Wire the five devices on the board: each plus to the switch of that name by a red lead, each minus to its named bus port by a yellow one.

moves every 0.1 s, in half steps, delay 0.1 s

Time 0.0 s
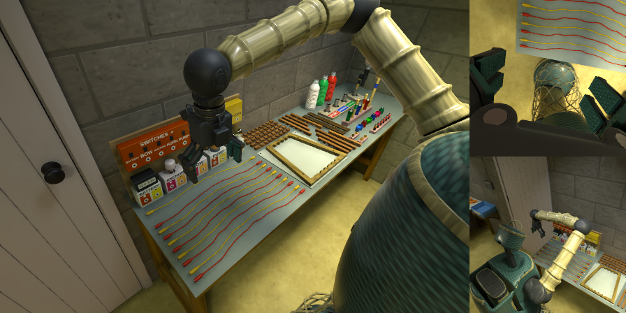C539 R489595358500600500581500559112e581522434

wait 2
R498500501501502502500
R496500501501504502500
R492500503501506504500
R489500505502508506500e502502503
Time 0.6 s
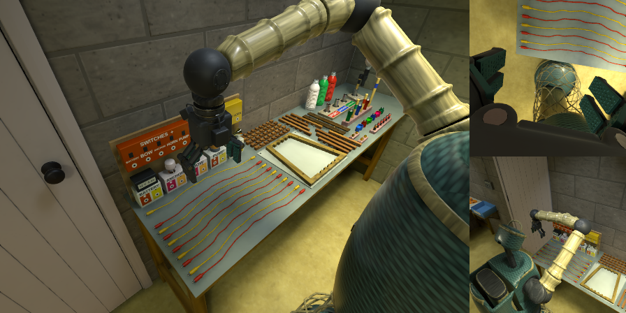C539 R488595358498600500582501558112e581521433

R487500506501510509500e503504505
R485500506502512511500e503502505
R481500508504514512500e504500502
R478500510502516513500e507498503
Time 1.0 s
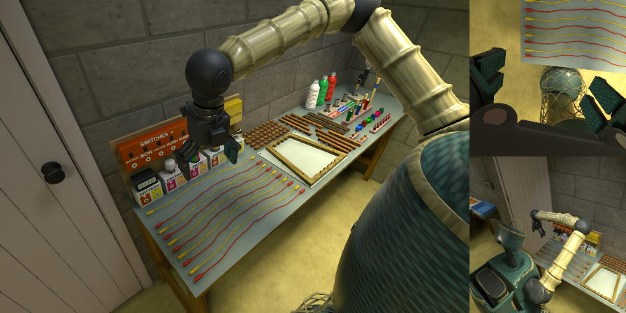C539 R485595359492600502586506551112e581522434

R476498511501518516500e508498504
R472496512501520519500e508498504
R472496512499522520500e508500504
R469494512500522522500e508500504
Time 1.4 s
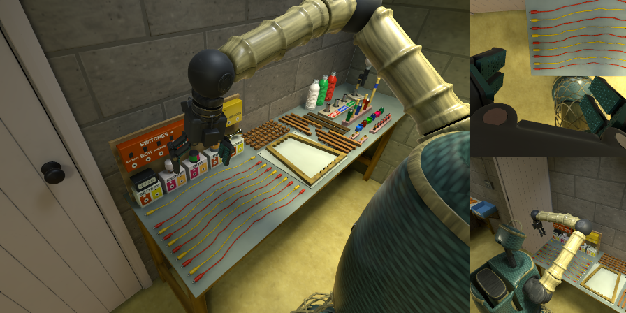C539 R479595362480598505591517538112e583521434

R467492513499524523500e508500504
R465490512497524527500e508500504
R464486511495524528500e509498506
R464484511493524529500e511498505
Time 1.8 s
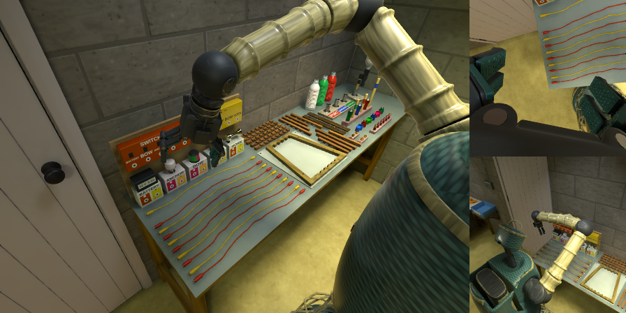C539 R472593365464593508592534521112e584521435

R462480509492524530500e511500505
R464478508489524530500
R463474506485522532500
R463472503484522533500
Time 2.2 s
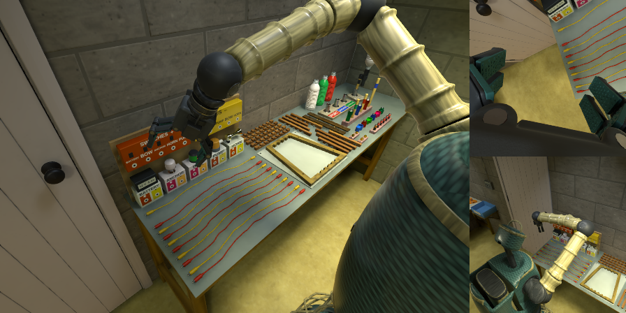C539 R464589367447584509584554501112e586521436

R467470501481520532500
R469468497478518532500e513500508
R469466494477514533500e513500508
R473462489476512531500e513500508
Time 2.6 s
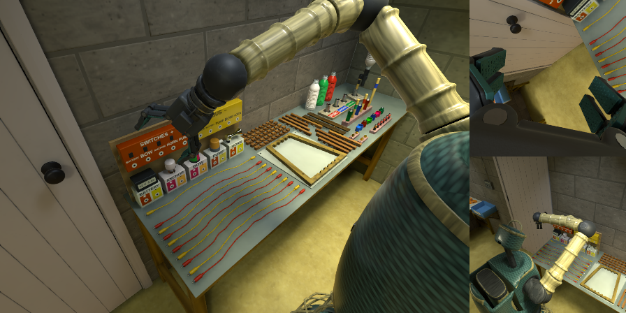C539 R456582366429570506568570480112e589521438

R477462487473510531500e515500507
R480462485470508530500e515500507
R485462481469504529500e516502509
R487462477468498527500e514502510
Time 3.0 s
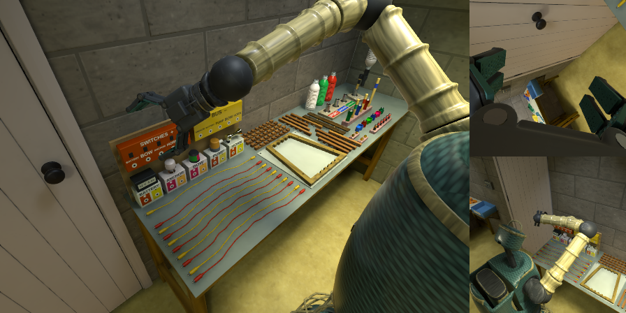C539 R452574363415553499549577460112e591521439

R490462475468494524500e515502511
R495460472468488524500e517504510
R500464468470482523500e521506512
R507472468474476518500e519506514
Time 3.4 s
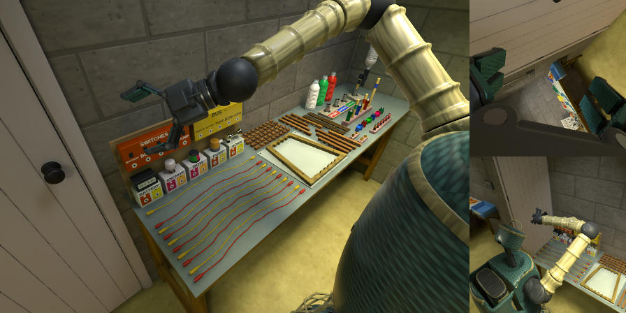C539 R450565358408535483539574444112e595521441

R514484471480470514500e520508515
R521494474488466508500e520510515
R527508479494466502500e520510515
R533520485499464498500e519508514
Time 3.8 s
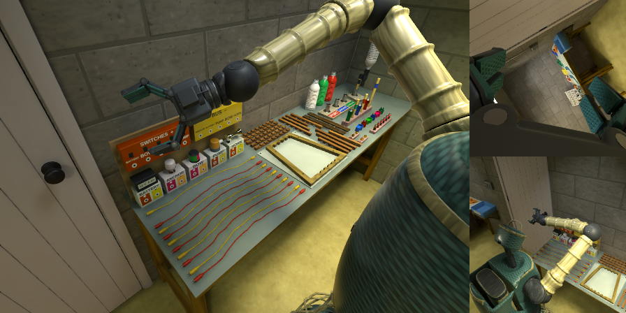C539 R454563352412525459546570445112e599521443

R539534490503464493500e519508514
R543546499506466488500e521508512
R548554506510468486500e520508511
R552568515515470480500e520506511
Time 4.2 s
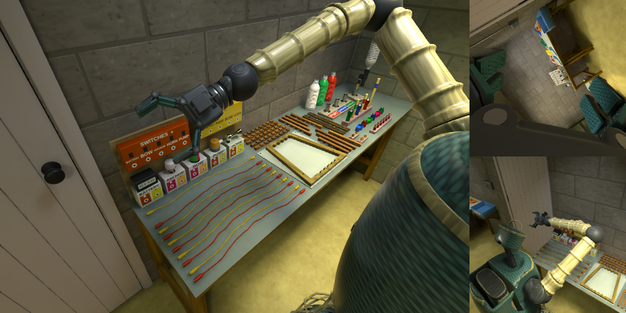C539 R462570350426531440561568460112e603523446

R553572524517474476500e520504511
R554576533521478474500e518502509
R556576542522482472500e517502508
R555578552524486471500e517502508
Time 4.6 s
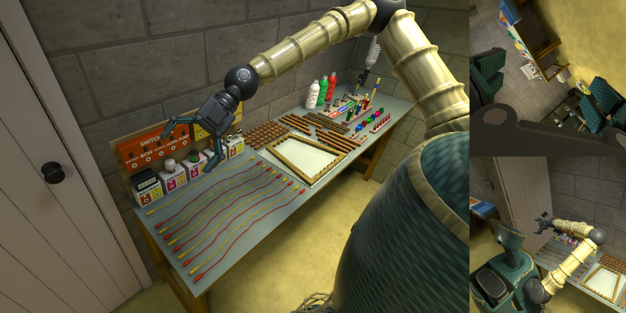C539 R474586356445551434578560481112e607525449

R554576560526490470500e516502506
R553574566527494469500e513502505
R552570571529496468500e512500504
R549564575530498470500e511500502
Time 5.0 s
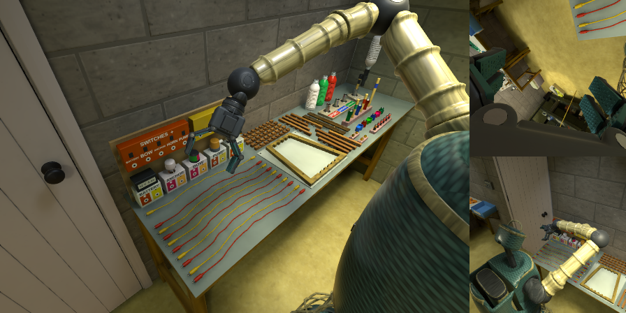C539 R486603370462572442590544496112e612526451

R549558578530500472500e511500502
R546552578529502475500e511498502
R543546577529506475500e511498502
R541540577529506478500e508500502
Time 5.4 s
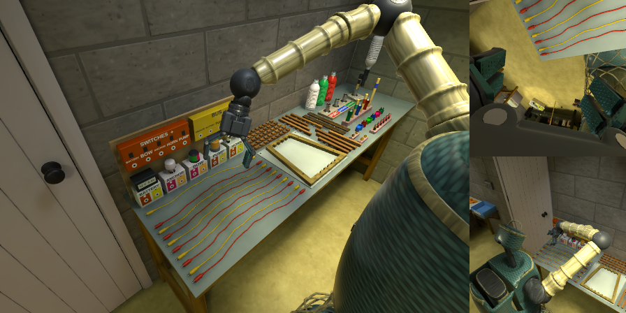C539 R496615387478589460597525502112e615527452

R537534574527506479500e508500502
R536530570526508482500e507498500
R533524565525508483500e506498501
R528518558521508485500e506498501
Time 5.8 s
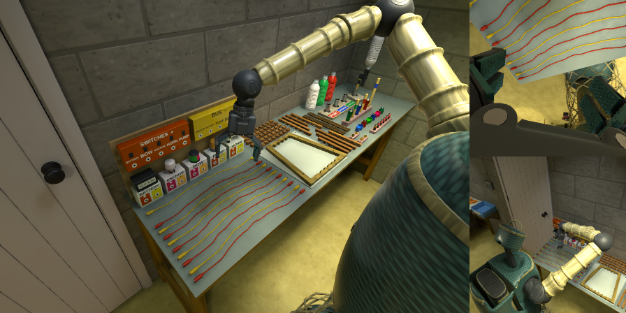C539 R504622403489597479599511500112e617528453

R524514552521506488500e503500501
R522512546518506490500e504500499
R520508540516506491500e504498499
R515506533513504494500e503498501
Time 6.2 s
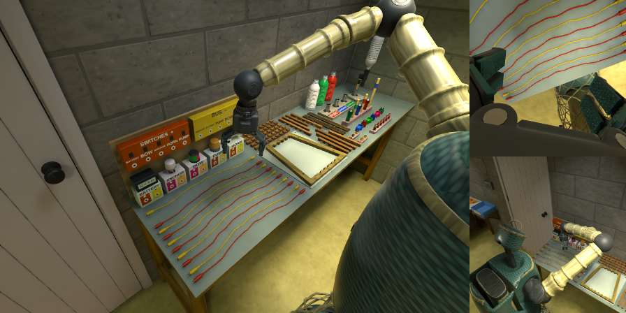C539 R509625414496600493600503495112e619528454

R511504524508504494500e500498500
R509502516507504495500e499500498
R504500509e499500498
Re497500499
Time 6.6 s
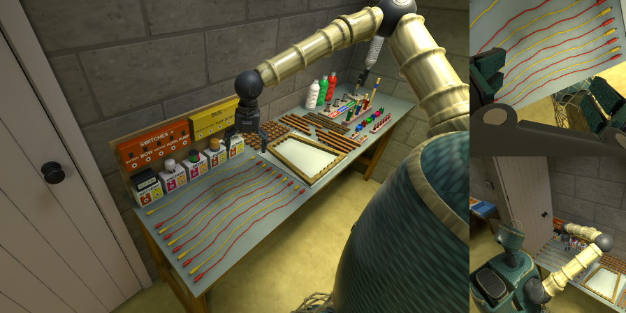C539 R512626419500600499600500492112e620528454

R500500500502500499500
hold
hold
R501514516500506500460
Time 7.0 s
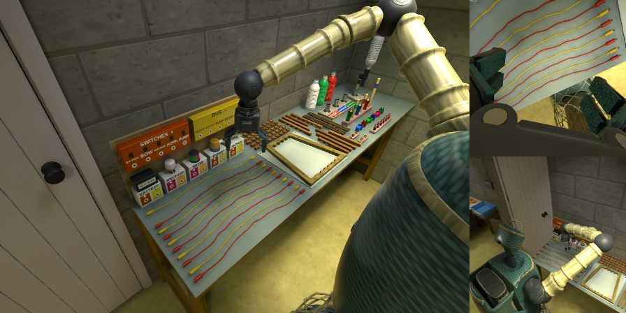C539 R512626420500600500600500492112e619528454

R502530538500514500460e506518513
R503548561500524500460e511530519
R504560577498530501460e511534519
R506572590498534501460e510538522
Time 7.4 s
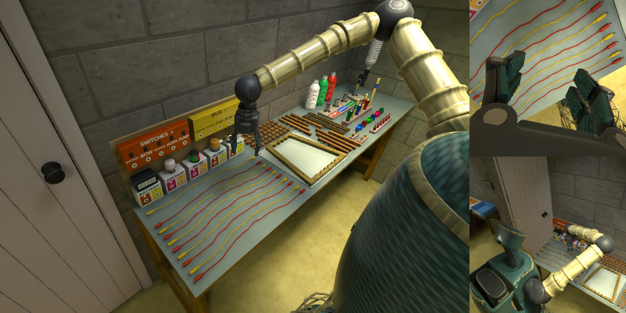C539 R512634429500600500598500479065e620531456

R508578599500538500461e507544524
R507582605500542500500e506546523
R507584605501542502500e502548520
R509586601501542502500e499550520
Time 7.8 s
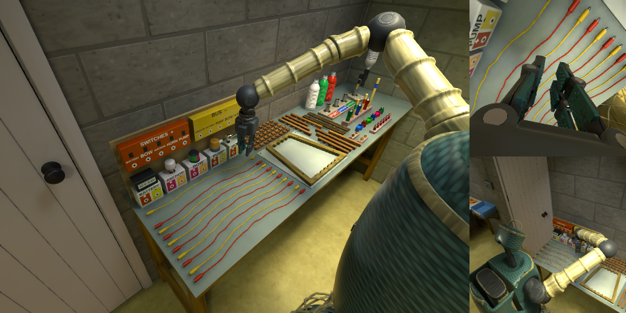C539 R513651451500600498588499452020e622541461

R511588594501540502500e496552519
R513584576501536502500e494548516
R514576556503532501500e494538512
R513558533503524501500e494530509
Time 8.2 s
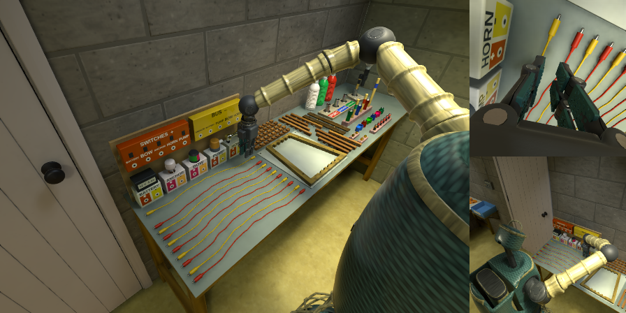C539 R516669470499600498571499429020e621552465

R510540515501516502500
R507522503
hold
hold
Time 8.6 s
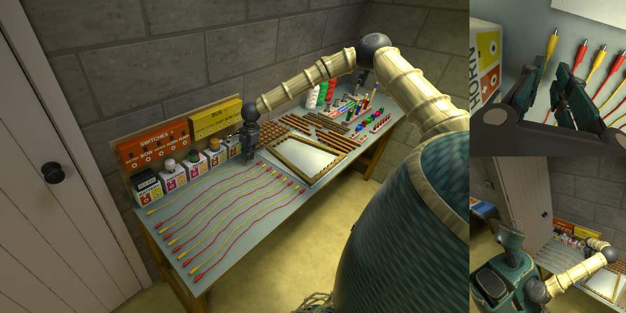C539 R518677473498600498563500423020e621557467

hold
hold
R495510503
R491522508502502499500
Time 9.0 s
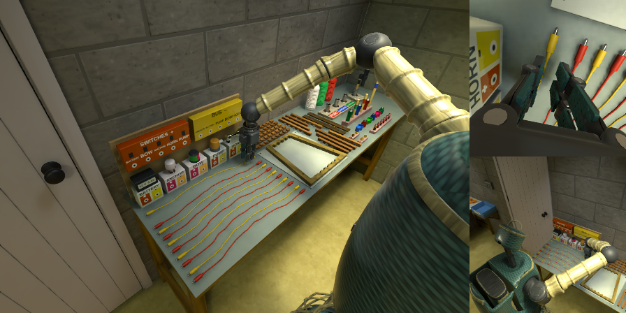C539 R517677473498600499564500423020e621557467

R493528507
R497526502
R501520497e498516504
R501512497
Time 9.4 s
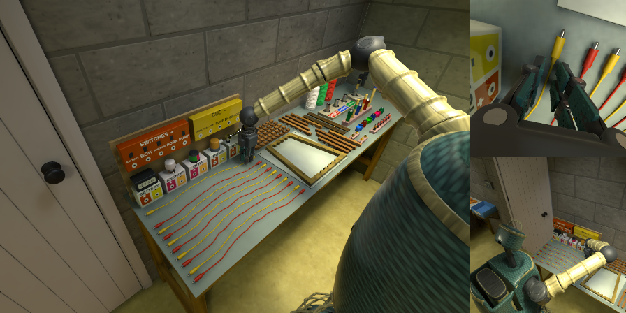C539 R516683474499600499563500422020e617559467

R500510500
R499508498
R499508498500500500490
R499508498498500501490
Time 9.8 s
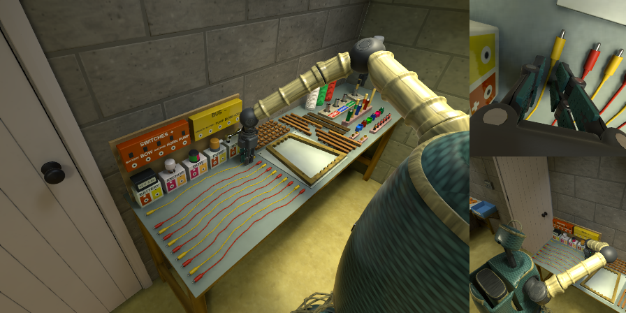C539 R516684474499600500563500422020e617561467

R499508498498500501490
R500506500498500501489
hold
hold
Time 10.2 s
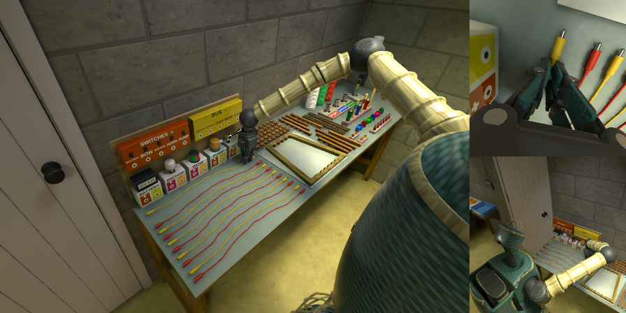C539 R516684474499600499563500422005e617561467

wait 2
R501486497500498500500
R501464494500494500500
R504442488500476500500e525474497
R507432478500456500500e530476498
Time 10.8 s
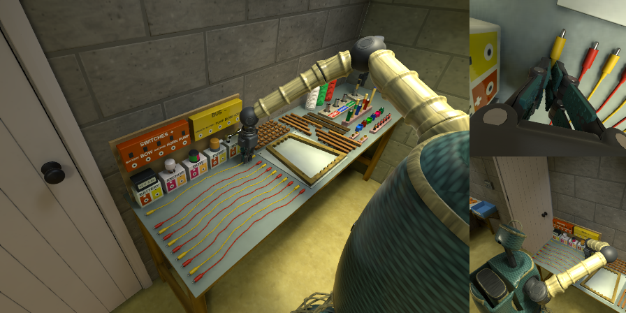C539 R516681474499600499564500424005e618559467

R508432473500444500500e532476497
R507434468499438498500e529476497
R505444465499434498500e525482497
R502450467497434499500e518486498
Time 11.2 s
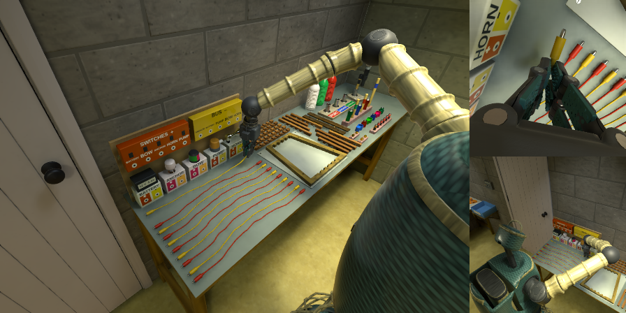C539 R518667468499600499589501454005e625553466

R496464466499434498500e506494498
R485476464500434500500e494498499
R474496462500434500500e477512501
R461514464499434498500e460520501
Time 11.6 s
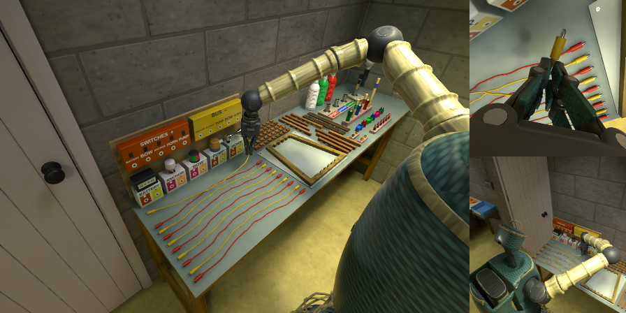C539 R517659461500600499600500502005e627551466

R449542472499434498500e443538503
R443560481500436500500e436550503
R449570496501448502500e443552503
R461566510499460503500e456552503
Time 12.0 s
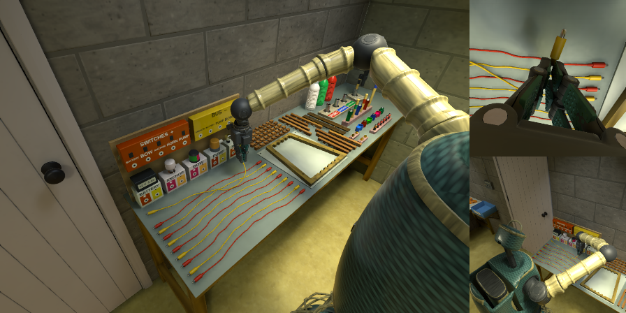C539 R507666455502600498587499549005e615559466

R474552515499474503500e471544503
R484536516501486502500
R492516510501494502500
R498504501
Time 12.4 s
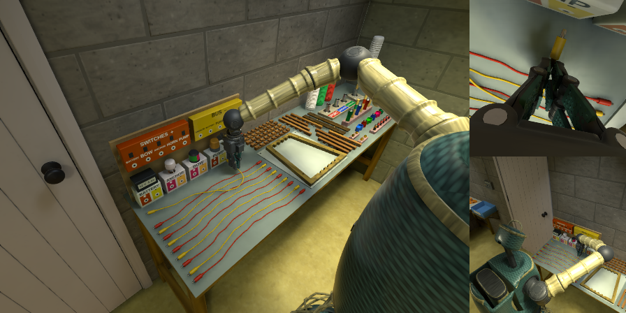C539 R501678457501600498574500567005e608568466

hold
hold
hold
hold
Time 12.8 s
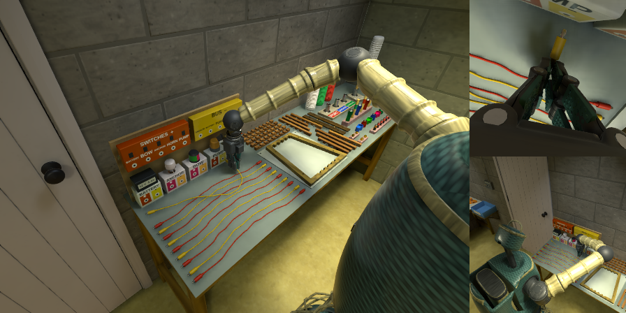C539 R501678457501600499574500567005e608568466

hold
R491498504
R482498510
R481500511
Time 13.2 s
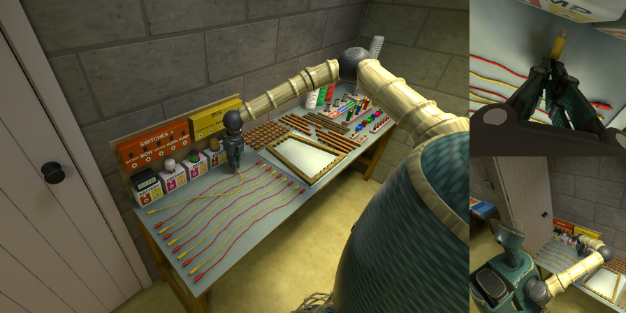C539 R500678458501600499574500567005e607568466

R486500512
R490498514
R489498515
R484500519e490510500
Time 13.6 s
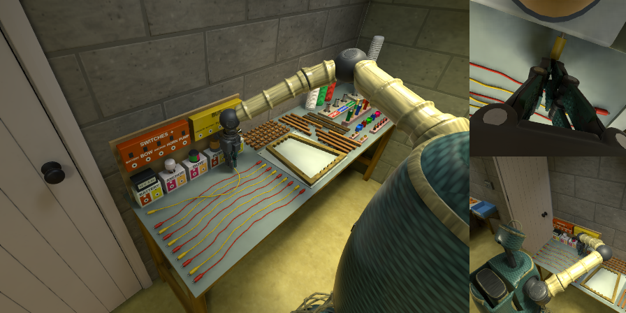C539 R497678460501600498574500567005e605569466

R480500524e490512500
hold
R487498516
R486498515505500504500
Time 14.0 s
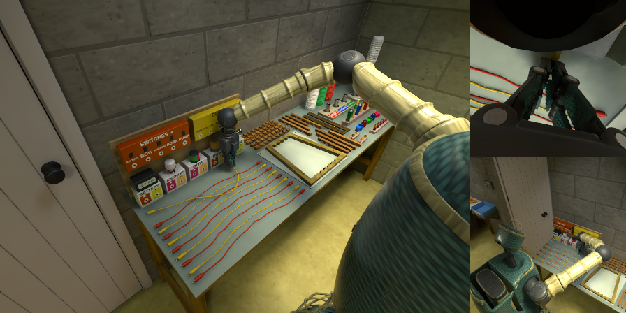C539 R496678461503600497574500567006e603571466

hold
R487498514
R495500506
R502500499
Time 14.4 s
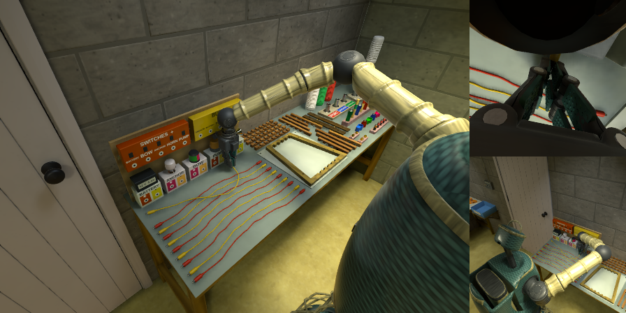C539 R496678462503600497574500567006e603571465

R501500497
hold
R501498497
hold
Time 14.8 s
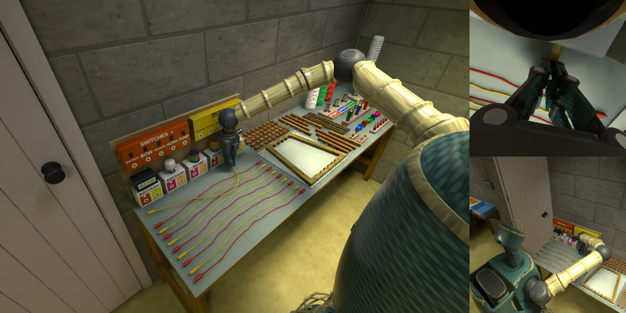C539 R496678461501600499574500567006e604569466

R501498497500500500514
hold
hold
hold
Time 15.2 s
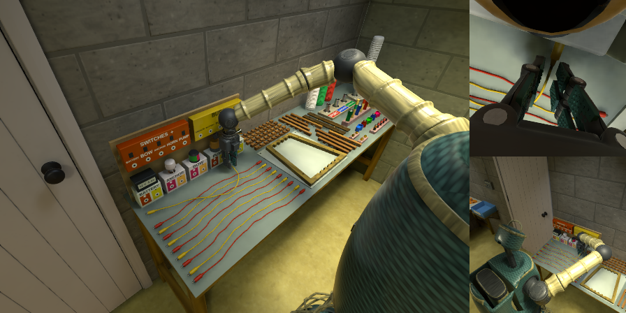C539 R496678461501600499574500567020e604569466

R502498499
R508482490
R519464482500504500500e523476501
R536450478500520500500e538464503
R550450480500540500500e550454502
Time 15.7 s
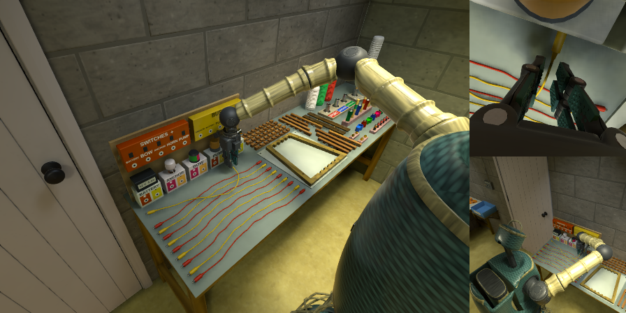C539 R498674459501600499575500566020e606566466

R554462490500558500500e550460502
R554478501499568498500e550468502
R554490509499574498500e547474502
R553494514500574500500e547476502
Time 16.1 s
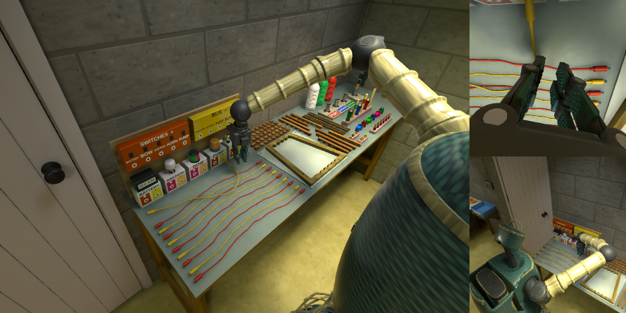C539 R509666457500600499595500533020e617558466

R550502516500574500500e542482500
R544510518499574498500e532486500
R536524517499574498500e522492500
R526532513500572500500e510496500
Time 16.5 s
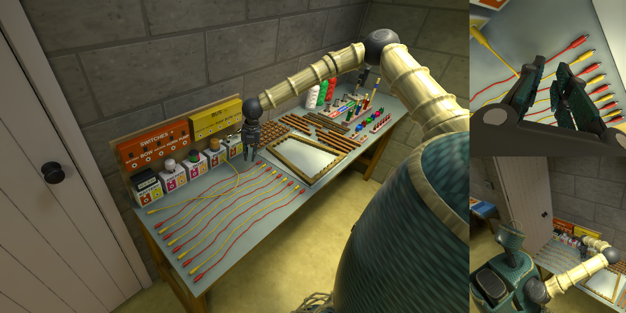C539 R520667461500600499597500477020e626554466

R518536509500564500500e503500501
R512534506500554500500e496504501
R507528503500540500500e493504500
R504518502500526500500e493502500
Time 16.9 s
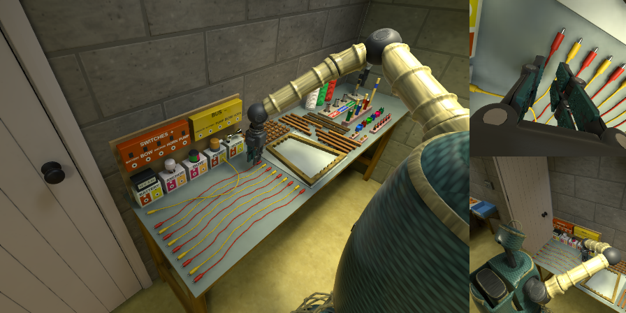C539 R524674463499600499576500435020e627554467

R501508502502512499500e496502501
Re497500499
R499500498500500500500
hold
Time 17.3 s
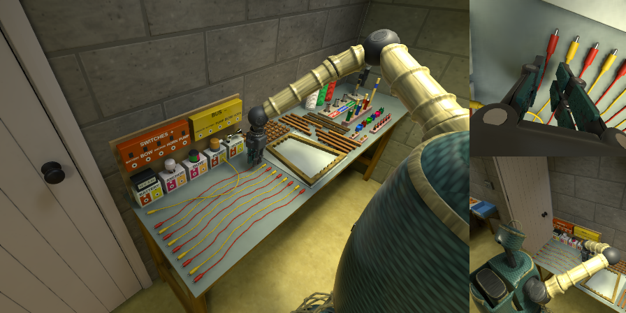C539 R525677464499600499567500426020e626554467

R500500500
R495510503
R492520506500502500500
R494528502
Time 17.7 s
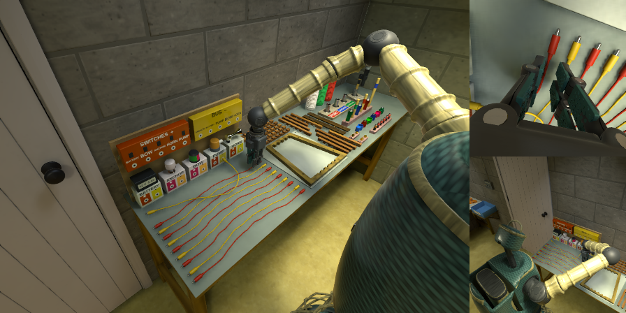C539 R524678464499600499567500426020e626555467

R498528501
R500522500
R500516500e498514504
hold
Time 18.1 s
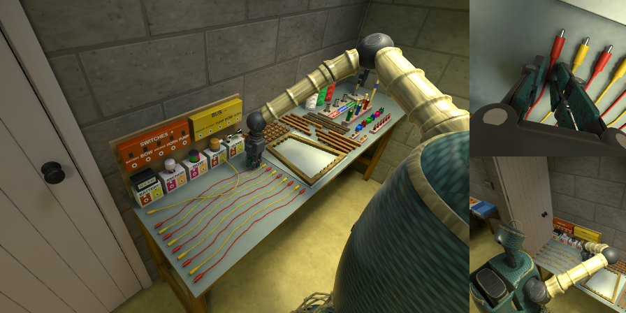C539 R524684464499600499567500425020e623557467

hold
R502502499500500500480
hold
hold
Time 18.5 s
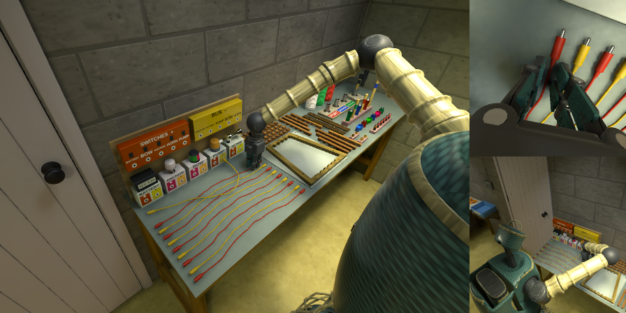C539 R524684464499600499567500425012e623558467

hold
hold
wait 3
R499482498500496500500
R497462499500488500500
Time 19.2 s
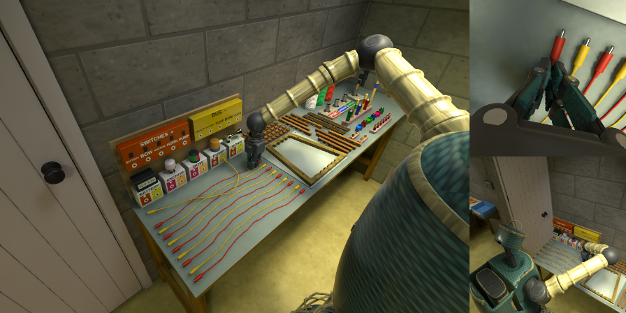C539 R524684464499600499567500426005e623558467

R494456499500470500500e516488499
R493466497500452500500e516498501
R492474498500438500500e511502502
R490478500500432500500e507506503
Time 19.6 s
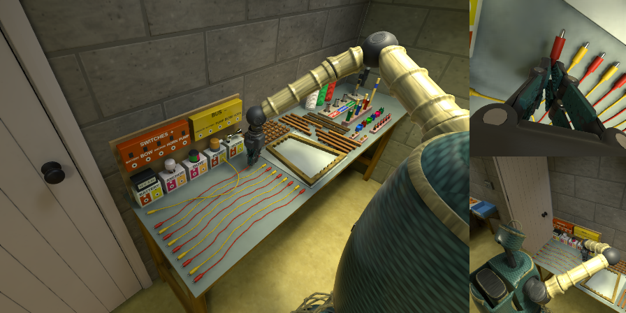C539 R523676464499600499584500446005e626556467

R491480497499428498500e502510503
R491482497500428500500e502510503
R489486498500428500500e502510503
R488490501500428500500e497510502
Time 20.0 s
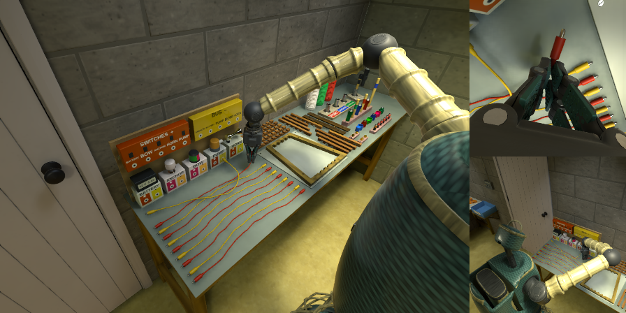C539 R521672464500600499600500497005e627557468

R485496503500428500500e492516503
R483504507500430500500e491520504
R480516514500438500500e485530506
R476526519500448500500
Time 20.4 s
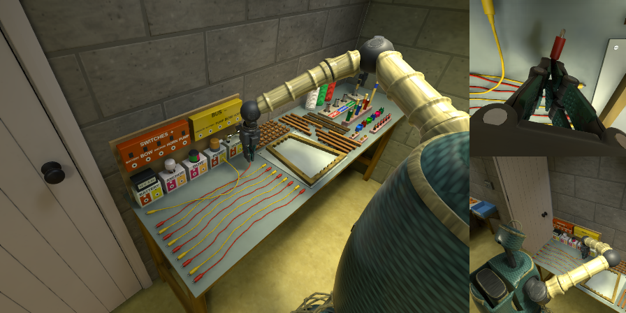C539 R518672465501600499588500548005e625561468

R478532520500464500500
R482528517500480500500
R491516508501492502500
R497504502501496502500
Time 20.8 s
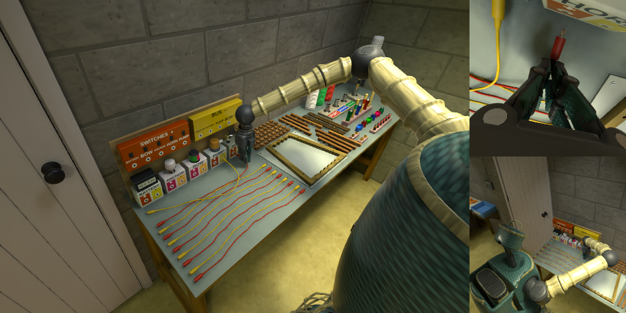C539 R513678469502600498575500567005e620567469

hold
hold
R491498504
R482498510
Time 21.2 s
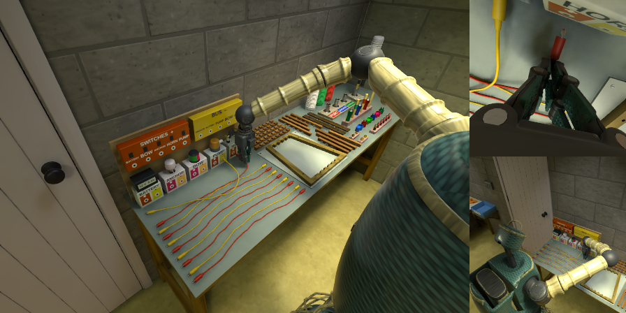C539 R513678469501600499574500568005e620567469

R481498511
R486500512
R489500512
R489500515e493508500
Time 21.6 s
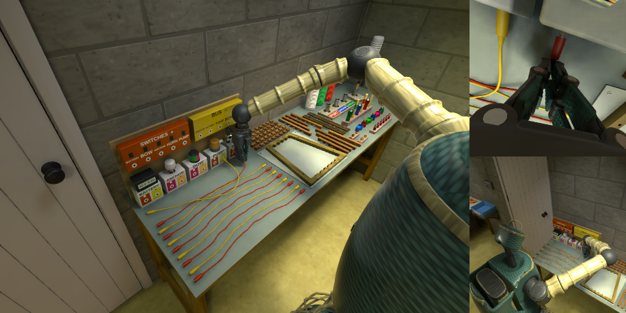C539 R510678471502600498574500568005e617568469

R484500519e491514501
R481500522
hold
R485500517
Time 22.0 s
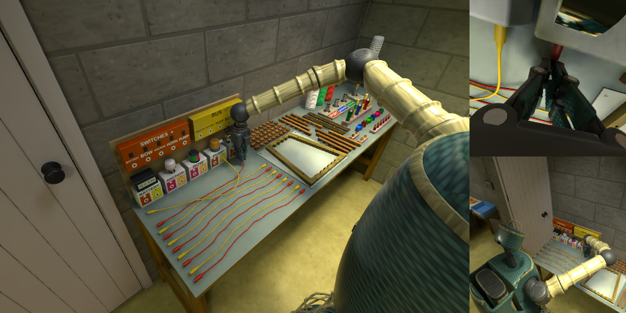C539 R509678473503600497574500568006e615570469

hold
hold
R495500506
R501498497
